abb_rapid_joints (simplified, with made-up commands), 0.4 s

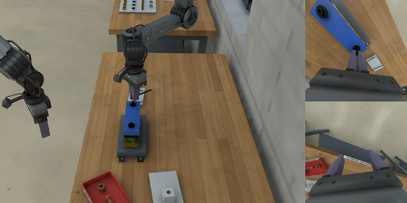R joints 51 51 -93 97 -57 -27 15, 361 -279 145, 0 0 -100, -92 -40 0, 75. L joints -8 14 -56 107 58 -92 120, 244 68 159, -1 -1 -100, -86 -51 1, 5. Torso joints 731. Base. Camera 1295 -42 963, -78 14 -62, 15 99 2
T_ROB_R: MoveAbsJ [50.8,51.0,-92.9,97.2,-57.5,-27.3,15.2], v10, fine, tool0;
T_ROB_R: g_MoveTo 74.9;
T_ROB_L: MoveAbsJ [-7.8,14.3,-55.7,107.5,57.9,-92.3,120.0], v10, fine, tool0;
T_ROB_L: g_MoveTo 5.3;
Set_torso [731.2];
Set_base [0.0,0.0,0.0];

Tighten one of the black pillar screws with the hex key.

T_ROB_L: MoveAbsJ [-9.5,14.8,-52.8,108.5,47.0,-91.8,102.7], v30, fine, tool0;
T_ROB_L: g_MoveTo 1.0;
